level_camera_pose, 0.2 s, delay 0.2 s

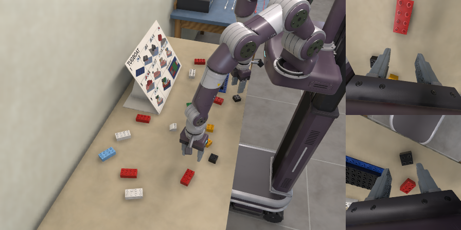R 335 873 1073, 1 100 1, 31 1 -95, 54. L 92 883 662, 1 100 1, -89 0 46, 53. Base. Camera 954, 1 71 71, 100 -2 0
R584718518501600501531501405054 L523721416501600501411500546053 B500500500

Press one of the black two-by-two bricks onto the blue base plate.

R587724517501600500533500406054 L518724400500600501412500548053
